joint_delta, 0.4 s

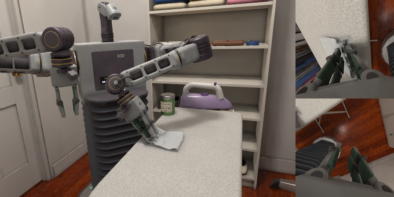R joints 116 66 -99 122 -73 97 -125, 447 -255 1044, -1 0 -100, 1 -100 0, 30. L joints 101 14 -106 109 74 -102 52, 489 23 909, 38 44 -81, -54 -61 -58, 16. Torso joints 275. Camera 1228 -286 1283, -89 36 -28, 39 92 -4

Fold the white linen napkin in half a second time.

L492515515500514516485500
